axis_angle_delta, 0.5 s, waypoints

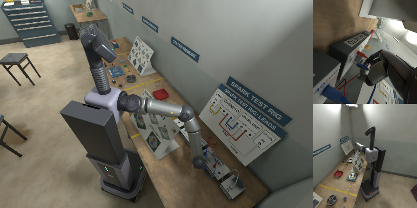R 142 -582 83, 76 -49 -42, 56 83 4, 3, tips 15 27 90, 15 48 91, 5 37 52, -8 36 47. Base. Camera -432 -428 986, 66 19 -73, 30 -95 3

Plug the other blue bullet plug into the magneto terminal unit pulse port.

position: 0.0 0.0 -0.8; rotation: 0.06 -1.00 0.06 0.5; gripper: 0.0; thumb: 0.1 0.7 -0.3; index: 0.1 -0.6 -0.3; middle: 0.0 0.0 0.1; ring: 0.0 0.0 0.0
base: 0.0 0.0 0.0
